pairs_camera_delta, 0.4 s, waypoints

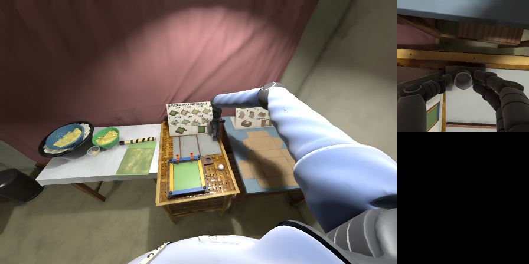R 146 17 1225, 0 69 72, 14 71 -69, 46, tips 0 -35 177, 15 33 178, -15 34 178. Base. Camera 937, 0 -70 -72

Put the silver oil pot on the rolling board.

position x=+0 y=+0 z=+0 rotation rx=+0.1 ry=+0.0 rz=+0.0 grip=-12 thumb thumb_x=+0 thumb_y=+7 thumb_z=+0 index index_x=+0 index_y=-5 index_z=+0 middle middle_x=+0 middle_y=-5 middle_z=+0 | base forward=+0 left=+0 turn_left=+0.0
